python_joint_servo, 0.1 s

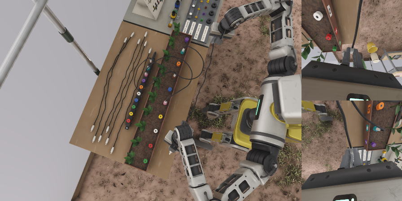R joints 111 75 -94 120 -81 101 -55, 363 -325 265, 7 -4 -100, 98 17 6, 11. L joints 111 54 -106 113 -89 107 -51, 396 300 237, -3 38 -92, -95 27 14, 11. Torso joints 473. Base. Camera 520 276 1135, 7 -19 -98, -94 -33 0
right.servo_j([1.942, 1.315, -1.639, 2.089, -1.415, 1.754, -0.958])
right.gripper.move(0.011)
left.servo_j([1.944, 0.942, -1.844, 1.977, -1.552, 1.861, -0.895])
left.gripper.move(0.011)
torso.move(0.473)
base.move(0.000, 0.000, 0.000)

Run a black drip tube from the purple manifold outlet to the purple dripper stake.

right.servo_j([1.980, 1.261, -1.579, 1.965, -1.247, 1.736, -0.988])
right.gripper.move(0.000)
left.servo_j([2.059, 0.859, -1.960, 1.869, -1.531, 1.840, -1.103])
left.gripper.move(0.000)
